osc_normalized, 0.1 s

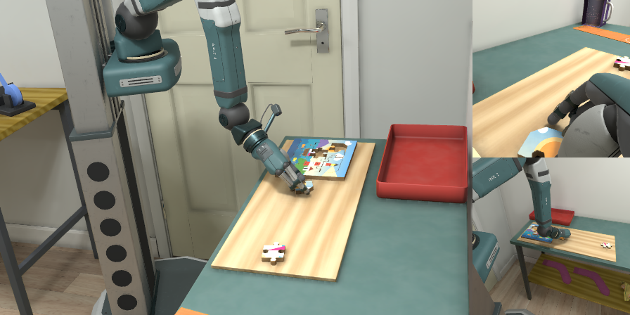R 442 -387 27, 64 0 -77, 1 -100 1, 34, tips 15 13 124, 15 80 126, 6 43 74. Camera 304 -1659 699, -1 91 -42, 99 -4 -10

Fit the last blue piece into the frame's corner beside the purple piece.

[0.000, 0.000, 0.000, 0.000, 0.000, 0.000, 0.39, 0.000, 0.000, 0.000, 0.000, -0.006, 0.000, 0.000, 0.000, 0.000]
